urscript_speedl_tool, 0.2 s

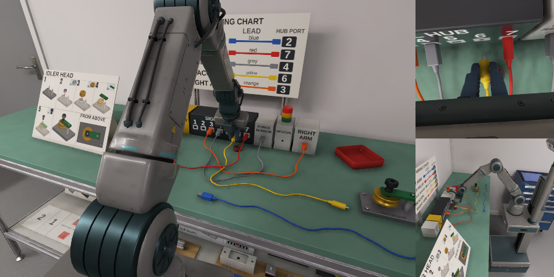R 91 420 820, 16 91 38, 92 0 -38, 14. Base. Camera 468, -1 46 89, 100 2 0

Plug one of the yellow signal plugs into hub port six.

speedl(in_tool([0.020, -0.002, 0.010, 0.00, 0.04, 0.00]), a=5)
rq_move(255)
set_base([0.000, 0.000, 0.00])
